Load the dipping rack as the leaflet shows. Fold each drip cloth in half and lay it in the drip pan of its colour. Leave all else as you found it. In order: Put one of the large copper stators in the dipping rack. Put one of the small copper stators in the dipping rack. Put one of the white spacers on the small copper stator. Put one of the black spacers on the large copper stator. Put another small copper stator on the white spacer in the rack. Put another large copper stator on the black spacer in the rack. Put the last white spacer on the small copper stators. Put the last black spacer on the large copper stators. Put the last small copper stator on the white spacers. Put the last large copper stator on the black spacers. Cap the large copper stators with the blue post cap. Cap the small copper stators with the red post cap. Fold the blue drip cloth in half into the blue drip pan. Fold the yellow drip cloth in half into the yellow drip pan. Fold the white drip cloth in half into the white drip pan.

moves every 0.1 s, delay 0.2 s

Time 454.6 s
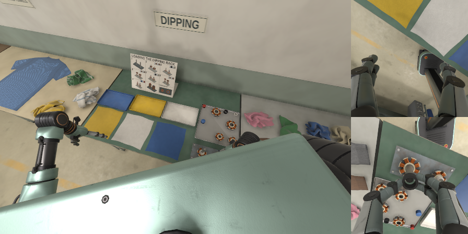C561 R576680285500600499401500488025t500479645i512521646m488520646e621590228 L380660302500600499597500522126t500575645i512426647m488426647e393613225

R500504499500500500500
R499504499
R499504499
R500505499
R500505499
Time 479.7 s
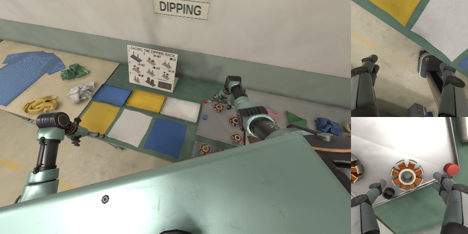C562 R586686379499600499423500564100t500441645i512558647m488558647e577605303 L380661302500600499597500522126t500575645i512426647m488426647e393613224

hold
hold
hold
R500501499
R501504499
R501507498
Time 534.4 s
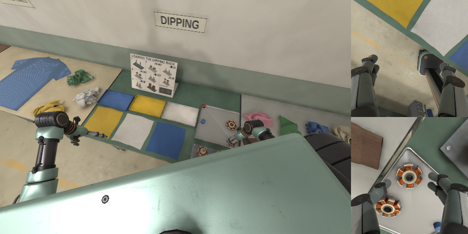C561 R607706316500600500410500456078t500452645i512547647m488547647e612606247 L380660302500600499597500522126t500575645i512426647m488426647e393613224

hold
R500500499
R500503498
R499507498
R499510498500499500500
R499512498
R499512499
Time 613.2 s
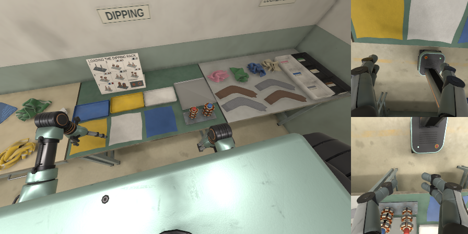C561 R546673295500600499403500475050t500466646i512533647m488533647e564621218 L380660302500600500597500522126t500575645i512426647m488426647e393613226

R499499505500503500500 L505500503500503500500t500497500i500503500m500503500
R497498511500507500500 L509501508501507500500t500494502i500505502m500505502
R494498519500510501500i500499500m500499500 L512503514501510500500t500497500i500503500m500503500
R491499527499513501500 L516505521500513500500t500496500i500503500m500503500
R489499532499515500500t500501500 L519506525500515500500t500492503i500507502m500507502
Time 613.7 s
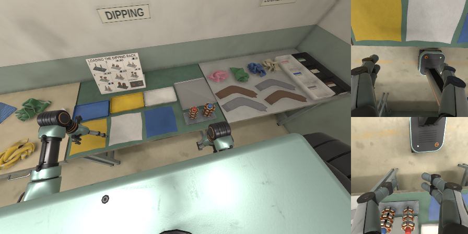C561 R545673299500600499402500482050t500466646i512533647m488533647e562623223 L382661305500600500599500516125t500571646i512429647m488429647e397616229

R488498536499517500500 L521506528501517500500t500499499i500501499m500501499
R488498535500517501500 L520505527501517500500t500494499i500507499m500507499
R488498534500518501500i500499500m500499500 L521505526501517500500t500496500i500502500m500502500
R489498534500518501500t500501500 L521505525501517500500t500485502i500511502m500511502
R488497535499517500500 L521505525501517500500t500498499i500503499m500503499
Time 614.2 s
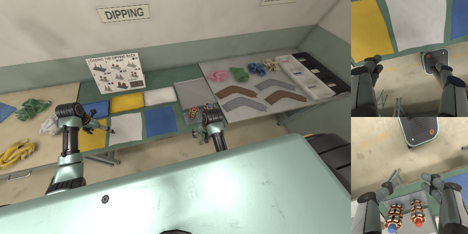C562 R539672315498600498401498510048t500467646i512532647m488532647e555628241 L391664318501600500599499488112t500565646i512436647m488436647e411621243

R488497536499517500500 L520505526501518499500t500494498i500506499m500506499
R487497537500517501500i500499500m500499500 L521505526501518499500t500497498i500506498m500506498
R488498536500517501500t500501500 L521505525501517500500t500496500i500503500m500503500
R488498534500517501500i500499500m500499500 L522505524501516500500t500503500i500501500m500501500
R487498533500517501500 L523505523502517500500t500496500i500505500m500505500
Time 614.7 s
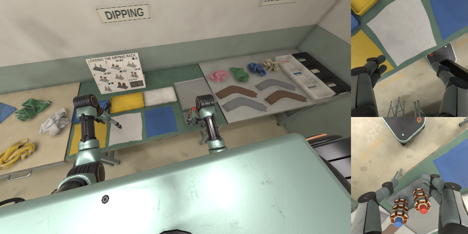C562 R532671334497600497409498541047t500468646i512531647m488531647e550628261 L402668332502600501590498457094t500555646i512445647m488445647e422620256

R485499533500517501500i500499500m500499500 L524506522502517499500t500491500i500509500m500509500
R483500533500517500500t500501500 L524507521501517499500t500492500i500506500m500506500
R480500533499518500500i500499500m500499500 L525507520501517500500t500481499i500514500m500514500
R478499532500517501500t500501500 L527506518501517500500t500499500i500505500m500505500
R476499529500517501500i500499500m500499500 L530505517501517500500t500496500i500504500m500504500
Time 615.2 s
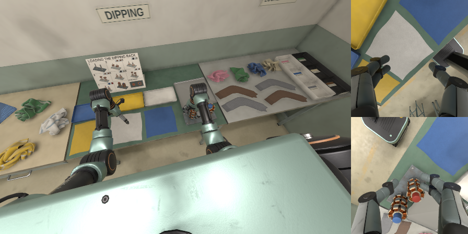C562 R524672352496600497425499567045t500469646i512530647m488530647e544623278 L414671344504600501573498432080t500548646i512452647m488452647e431616266

R474501525500517501500t500501500 L531506516501517499500t500498500i500505500m500505500
R471503522500517501500i500499500m500499500 L532507514501517499500t500494500
R469505518500517501500t500501500 L531507512501517500500t500490500i500508500m500508500
R468507514500517500500i500499500m500499500 L531507510501517500500t500494499i500505499m500505499
R468510510500517500500 L531506510502517499500t500485497i500513498m500513498
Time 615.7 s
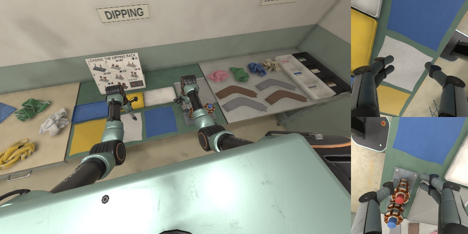C562 R510673365493600497449499586043t500470646i512530647m488529647e535614292 L429675352505600501549499413061t500539646i512461647m488461647e440611273

R473511505500515501500 L526505507501514499500t500495500i500505500m500505500
R477509501500512501500t500501500 L521503506501511500500t500496500i500505500m500505500
R485506499500508501500i500499500m500499500 L515501504501508500500t500498500i500502500m500502500
R490504498501505500500 L510500502501505500500t500492498i500506499m500506499
Lt500498500i500501500m500501500
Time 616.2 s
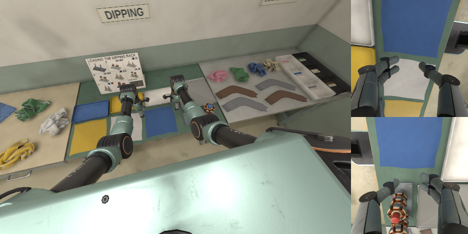C562 R496678369492600498473500596041t500470646i512529647m488529647e528607297 L443679357506600501526500403042t500529645i512470646m488470646e446607277

Lt500503501
L500499498500500500500
hold
hold
hold
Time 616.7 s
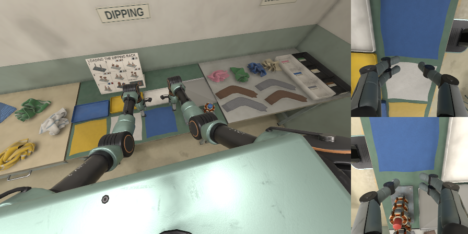C562 R494679370492600499476499597040t500471646i512528647m488528647e528607297 L445679358506600502523500403039t500528645i512472646m488472646e446607278

R500498498
R500498497
hold
hold
hold
hold
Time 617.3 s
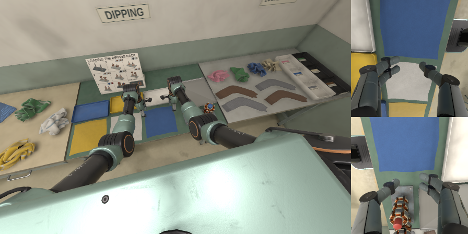C562 R494679369492600499476499597040t500471646i512528647m488528647e528607297 L445679358506600502523500403040t500529646i512472646m488472646e446607278

R500503499e500501504 L500502499e498502503
R500510499e500508504 L500509499e498509503
R501518499e501516504 L500518498e498516503
R501524499e501518504 L500525499e498519503
R501525499e501518504 L501526499e498518503
R500523498e501519504 L501523499e498519503
R500520498e500519503 L500519498e499520502
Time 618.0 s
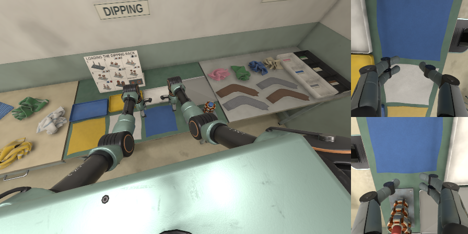C562 R494681369492600499476499597040t500471646i512528647m488528647e528608298 L444680358506600502523500403040t500529646i512472646m488472646e446608278

R500518498e500519503 L500518498e499520502
R501518498e501519503 L500519498e499519502
R501520499e501519503 L501520499e498519503
R501521499e500519504 L500520499e498520503
R500517499e500519503 L500516499e499520502
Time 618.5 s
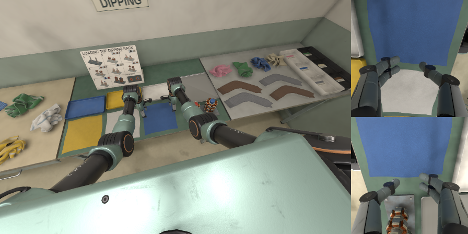C562 R494681369492600499476499597040t500471646i512528647m488528647e528608298 L445681358506600502523500403040t500529646i512472646m488472646e446608278

R500509499e500517501 L500510498e500517501
R500503498
hold
hold
hold
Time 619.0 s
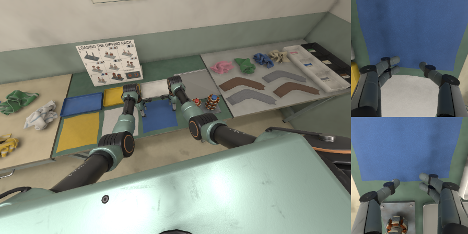C562 R494679369492600499476499597040t500471646i512528647m488528647e528607297 L445679357506600502523500403040t500529646i512472646m488472646e446607277

hold
R500501498 L500501499
R499503496 L500503497
R498507492 L499507495
R498510491 L497511493
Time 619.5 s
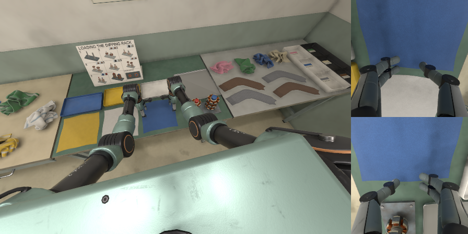C562 R494680369492600499476499597040t500471646i512528647m488528647e528607297 L445679357506600501523500403040t500529646i512472646m488472646e446607278

R498512492 L497513494
R499514494 L499514495
R500511496 L500511497
R501506498 L501506499
hold
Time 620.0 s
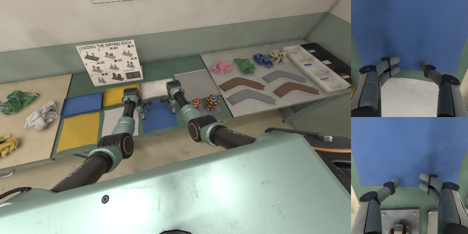C562 R493686366493600499476500597040t500471646i512528647m488528647e527608296 L444686355506600501523500403040t500529646i512472646m488472646e445608277

hold
R500499499 L500499498
L500499498
hold
hold
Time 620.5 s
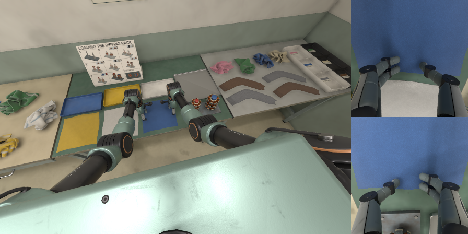C562 R493687366492600499476499597040t500471646i512528647m488528647e527608296 L444687355506600502523500403040t500529646i512472646m488472646e445608277

R500500498 L500500499
R500501498 L500501499
R500503498 L500502499
R500503499 L501502499
R500503498499500500500 L501503498
L501504498m500499501
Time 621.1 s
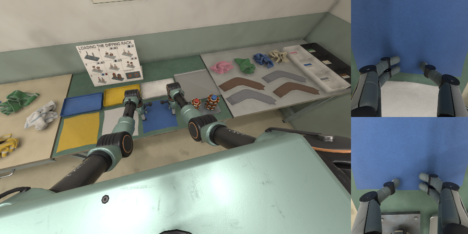C562 R493688366492600499476499597040t500471646i512528647m488527646e527608297 L444688356506600502523501403040t500529646i512472646m488473646e444607278

Rm500501501
L501503498
Lt500499500
Rt500503500i500497500m500499501 Lt500497500i500502500m500501501
Rt500505499i500497499m500498500 Lt500492498i500505499m500505499
Rt500511497i500492498m500494499 Lt500483495i500512497m500511497
Rt500513496i500491498m500491498 L501502497t500478493i500515496m500516496
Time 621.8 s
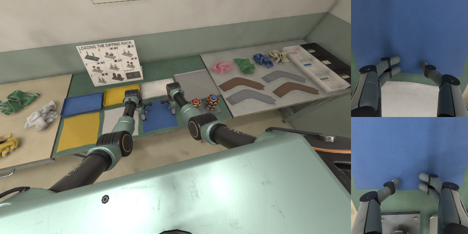C561 R493688367493600499476499597037t500473646i512526647m488527646e527607298 L444688356506600502523501403038t500529645i512474646m488473646e444607279

Rt500512496i500490498m500490498 L501502497499500499500t500481493i500515496m500518496
Rt500513495i500489497m500486497 Lt500489496
Rt500506499i500494499m500489499 L500501496t500511506i500493504m500493503
R501502495t500492504i500505502m500504502 L500501497t500515508m500490505
Rt500495504i500502502m500503502 L500501497t500511506i500492504m500491505
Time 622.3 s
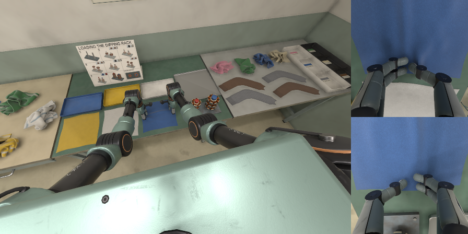C562 R493689366492600499476499597008t500490640i512513643m488517644e527607297 L444689356506600502523500403001t500507639i512489643m488489642e444607278

R501503497t500492504i500504503m500502502 L500503498t500507503
Rt500501500i500500501 Lt500507503i500499501m500493504
Rt500507498i500495499m500496500 L500503498t500508503m500492504
Rt500514495i500489496m500491498 Lt500504502i500502501m500496503
R501503497t500519491i500484494m500486496 Lt500497499i500504499m500500501
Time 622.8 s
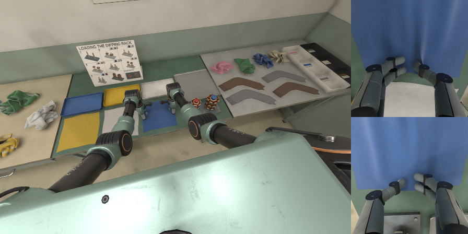C561 R493689367492600499476499597015t500485644i512516646m488517645e527607298 L444688357506600502523501403014t500515644i512482646m488487645e444606279

Rt500514493 Lt500490496i500509497m500505498
Rt500488506i500507504m500502503 L501503496t500488495i500510496m500506498
R501501497t500487507i500507504m500505504 L501502496t500489496i500509497m500507498
R501502497t500490506i500506503m500507504 Lt500488495i500510496m500511496
R501503497t500503499i500498499m500502501 Lt500488494i500510496m500513495
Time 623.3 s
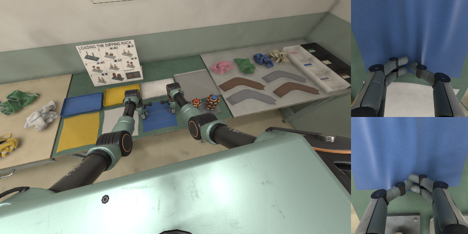C562 R493689366492600499476499597001t500491643i512510645m488509643e527607297 L444688356506600502523501403000t500505640i512492643m488490644e444607278

R501503497t500513494i500490496m500494498 L500501498t500487493i500512495m500514494
Rt500519490i500484493m500489495 L500501499t500509505i500494503m500494503
R500499499500500500500m500489496 L500499499t500501502i500500501m500500501
Rt500511494m500490496 Lt500492496i500507497m500507498
Rm500490497 Lt500485492i500513494m500510496
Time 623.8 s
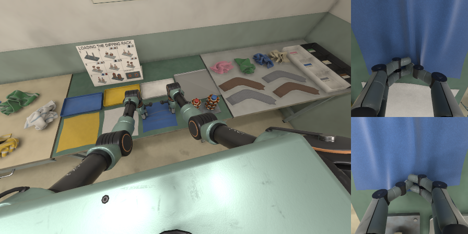C562 R493689366493600499476499597000t500500639i512504643m488506642e527607297 L444689356506600501523500403000t500504641i512493644m488495643e444607278

Ri500489496 Lt500486492m500511496
Li500511495
Rt500494506i500503504m500503504 Lt500506506i500498504m500497504
R501497499i500501503m500502503 L500498498m500498504
R501496500t500496504i500500502m500501503 L500496499t500504504i500499503m500499503
R500493500t500501502i500496501m500499502 L500494500t500498502i500504501m500501502
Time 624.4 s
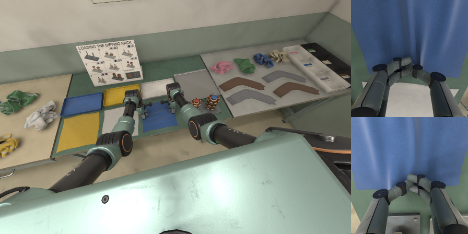C562 R493689366493600499476499597000t500497643i512505645m488505644e527607297 L444688356506600501523500403000t500503643i512495645m488496644e444607278

R500490501t500504501i500495500m500497501 L500490501i500505500m500503501
R500488500t500504500i500495500m500496500 L500487500i500506499m500505500
R500487499t500502500i500498499 L500487499t500491495i500509496m500508496
R500489499t500515492i500486494m500488495 L500490499t500478486i500519490m500518490
R500494499t500500499i500499498m500499499 L500494500t500501499i500500499m500499499
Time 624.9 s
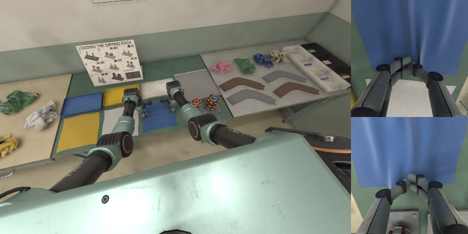C562 R493685367493600499476500597000t500496647i512504648m488505647e527608296 L444685356506600501523500403000t500504647i512496648m488496648e445608277

Rt500499499i500500499 L500497500
Ri500501499
R500498499 Lt500496498i500504498m500504498
Rt500511494i500491496m500491496 Lt500488493i500510495m500510495
Rt500516491i500487494m500487494 Lt500486492i500512494m500511494
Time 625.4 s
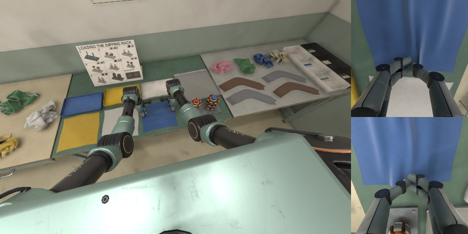C562 R493683367493600499476500597000t500495646i512504647m488504647e527608296 L444683356506600501523500403000t500504645i512496647m488496647e445608277

Rt500517490i500486493m500486493 Lt500486492i500512494m500511494
Rt500514492i500489494m500489494 Lt500482489i500516492m500515492
Rt500513493m500490495 Lt500481488i500516491m500516492
Rt500515492i500488494m500488494 Lt500482489i500515492m500515492
R501499499t500516491i500487493m500487493 Lt500484491i500513493m500513494
Ri500488494m500488494
Rt500513493i500489495m500489495 Lt500485491
Lt500489494i500510495m500510495
Rt500512493i500490495m500490495 Lt500490495i500509496m500509496
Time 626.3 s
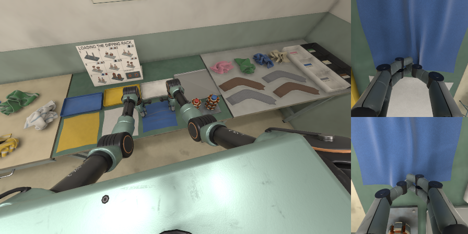C562 R493683367492600499476499597000t500498644i512502646m488502646e527608296 L444683356506600501523500403000t500501644i512498646m488498646e445608277

Rt500510495i500492496m500492496 Lt500489494
Rt500509495 Lt500491495i500507496m500507496
Rt500510495 Lt500494497i500505497m500505497
Rt500509495i500492496m500492496 Lt500493496i500506497m500506497
Rt500510495 Lt500488493i500511495m500510495
Lt500486492i500512494m500512494
Lt500485492i500513494
Lt500487492i500511494
Rt500509495 Lt500489494i500510495m500510495
Lt500490495i500509496m500509496
Rt500510495 Lt500489494i500510495m500510495
Lt500490495i500509496m500509496
Lt500492496i500507497m500507497
hold
Lt500494497i500506497m500506497
Lt500495497i500505497m500505497
hold
Lt500491495i500507496m500507496
Lt500484491i500513493m500513494
Lt500481489i500516492m500515492
Lt500483489i500515492
Lt500489494i500510495m500510495
Lt500491495i500508496m500508496
Lt500490494i500509495m500510495
Lm500509495
Lt500488493i500510495m500510495
Lt500487492i500511494m500511494
Lt500486492i500512494m500512494
hold
Lt500486492
Lt500487492
hold
Lt500488493i500511495m500511495
R500499498t500504497i500498498m500498498 L501499498t500495496i500505497m500504497
R500500497t500498500i500502500m500502500 L501499497t500503500i500498499m500498499
R501501496t500485501i500514500m500514500 L501500495t500517502i500485501m500485501
R501502495t500493502i500506501m500506501 L501501494t500509502i500493501m500493501
R501503494t500487501i500513501m500513501 L501503493t500515503i500486502m500486502
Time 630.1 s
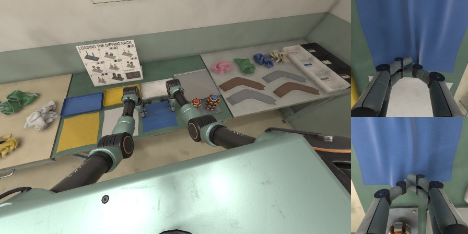C562 R493683366492600499476499597000t500494644i512505646m488505646e527608295 L444683356506600502523500403000t500504643i512496645m488496645e445608276

R501504494t500484500i500516500m500516500 L501504493t500517501i500483501m500484501
R501505496t500477500i500523500m500523500 L501505495t500523500i500476500m500476500
R501506498t500473500i500527500m500527500 L501505497t500527500i500473500m500473500
R501505499t500472500i500529500m500529500 L500505498t500528500i500472500m500471500
R501504499t500471499i500527500m500527500 L499505499t500526500i500473500m500473500
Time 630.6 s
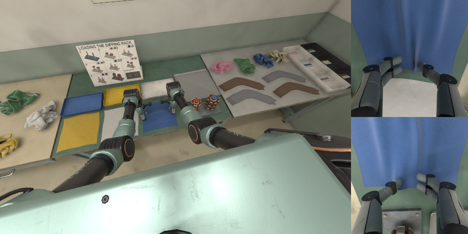C562 R493686365492600499476499597046t500468646i512531647m488531647e527609294 L444685354506600501523500403047t500533646i512469647m488469647e446610275

R500503498t500475498 L500503499
R500501498t500485498 L500501499i500490499
Rt500492499
hold
Rt500499500
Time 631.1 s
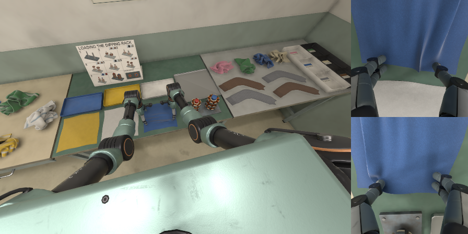C562 R493688365493600499476499597103t500437644i512557647m488557647e527609294 L444687353506600501523500403099t500558646i512443647m488443647e445609275

hold
Rt500501500
R500500499t500502501 L501501499
R500502499t500503501 L501502499
R500502499t500503501 L501503499
R501502499t500503501 L501503498
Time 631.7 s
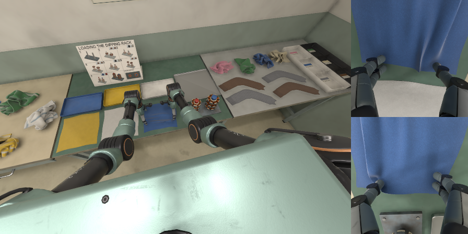C562 R493688365493600499476500597103t500437645i512557647m488557647e527609295 L444688354506600501523500403100t500559646i512442647m488442647e445609276

R501503499t500504501
L500503498
R500503499500500500500t500505500
hold
hold
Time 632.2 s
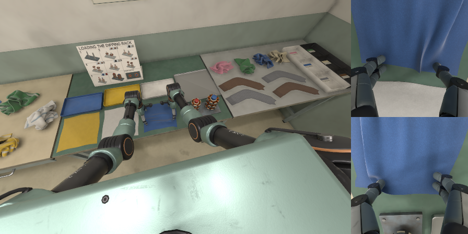C561 R493688365493600499476500597101t500439645i512557647m488558646e527608296 L444688354506600502523501403100t500559646i512442647m488442646e445609277

Rt500503500m500501500
Lt500501499m500499500
R501503499t500501501m500499501 Lt500497500m500501500
Rt500505501i500496500m500495501 Lt500498500i500502500m500502500
Rt500511501i500492500m500490501 Li500501500
Rt500514501i500490501m500489501 L500503499t500494501i500504501m500505501
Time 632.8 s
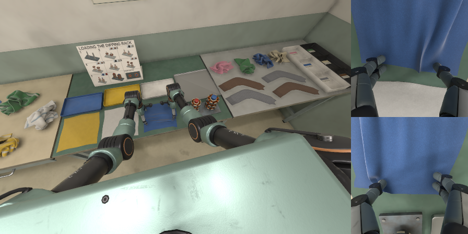C561 R493688366492600499476499597098t500442645i512557647m488557647e527609296 L444688354506600502523501403100t500559645i512442647m488442646e445609277

Rt500511501 Lt500490501i500506501m500507501
Rt500507500i500498500m500491500 Lt500488501i500507501m500508501
Rt500504500m500493500 Lt500487501i500508501m500509501
Rt500502499i500502499 L501504497t500482500i500513500m500515501
Rt500502500i500501500 Lt500479499i500517500m500518501
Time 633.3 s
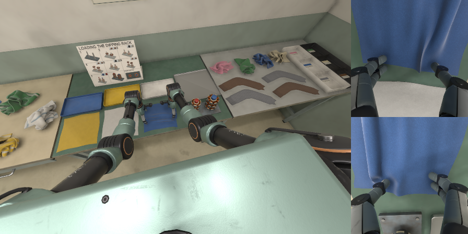C561 R493688366492600499476499597085t500449646i512548647m488554646e527608296 L444688355506600502523501403090t500552646i512446647m488445646e445609277

Lt500477498i500518500m500520500
Rt500503500i500499500m500493501 L500504496i500513499m500518499
R501503497t500507500i500496500m500490501 Lt500494499i500506499m500515499
Rt500510500i500494500m500489501 Lt500493498i500510498m500518498
R501504496t500517499i500489499m500483500 L501503495t500501500i500503500m500511500
